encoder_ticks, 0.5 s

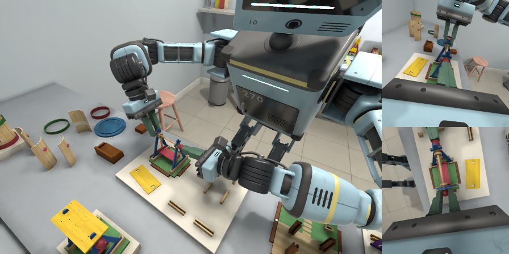R joints 124 46 -81 97 -72 84 -46, 531 -177 928, -5 38 -92, 99 14 0, 15. L joints 105 37 -83 106 -60 20 -46, 516 -45 924, 13 -96 -24, -99 -13 0, 0. Torso joints 327. Base. Camera 784 217 1326, -57 -52 -64, -69 72 2
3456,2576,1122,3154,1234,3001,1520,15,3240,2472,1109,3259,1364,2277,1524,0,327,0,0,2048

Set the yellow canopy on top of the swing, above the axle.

3457,2579,1124,3153,1236,3004,1517,30,3239,2477,1112,3262,1366,2280,1522,0,327,0,0,2048
